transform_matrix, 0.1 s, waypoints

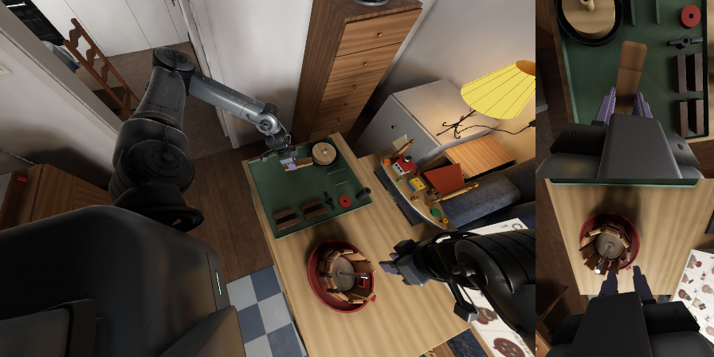R 496 -38 297, 0 1 -100, 98 22 1, 30. L 420 418 131, 39 -10 -91, -26 -97 0, 33. Base. Camera 180 59 825, 14 42 -90, 95 -32 0
right matrix: -0.216 0.976 0.004 0.496 0.976 0.216 0.008 -0.038 0.007 0.005 -1.000 0.297; gripper: 0.030
left matrix: 0.883 -0.256 0.393 0.420 -0.236 -0.967 -0.100 0.418 0.406 -0.004 -0.914 0.131; gripper: 0.033
base: 0.000 0.000 0.000

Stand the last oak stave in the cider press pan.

right matrix: -0.355 0.935 0.000 0.487 0.935 0.355 0.002 -0.028 0.002 0.001 -1.000 0.306
left matrix: 0.808 -0.332 0.487 0.415 -0.282 -0.943 -0.175 0.383 0.518 0.004 -0.855 0.142; gripper: 0.023
